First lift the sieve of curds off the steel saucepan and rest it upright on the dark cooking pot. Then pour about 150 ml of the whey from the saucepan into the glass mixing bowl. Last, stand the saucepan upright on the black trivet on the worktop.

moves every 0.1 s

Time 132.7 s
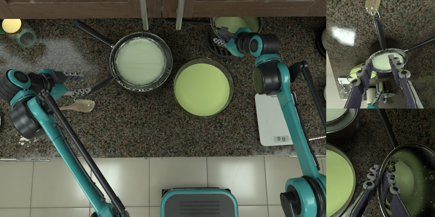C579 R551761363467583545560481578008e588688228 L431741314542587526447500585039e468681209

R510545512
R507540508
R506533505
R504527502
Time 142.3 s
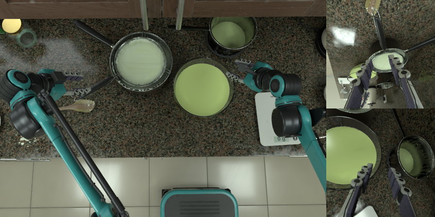C579 R564757332468583546560480578040e595662207 L431741313542587526447500585039e468681209

hold
hold
hold
hold
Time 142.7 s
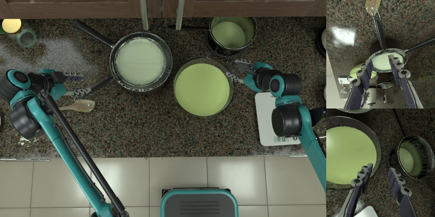C579 R564757332468583546560480578040e595662207 L431741313542587526447500585039e468681209

hold
hold
hold
hold
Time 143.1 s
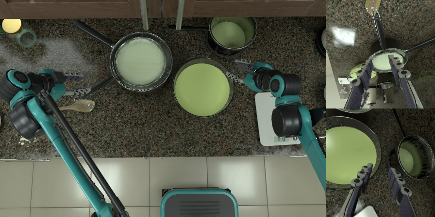C579 R564757332468583546560480578040e595662207 L431741313542587526447500585039e468681209

done
